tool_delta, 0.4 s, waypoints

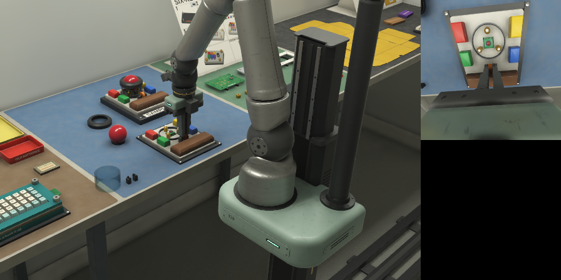R -53 835 1490, 0 100 0, 71 0 70, 8. Base. Camera 883, 2 50 87, 100 -3 0

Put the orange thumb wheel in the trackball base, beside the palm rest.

R501500503501500500499 B499500500
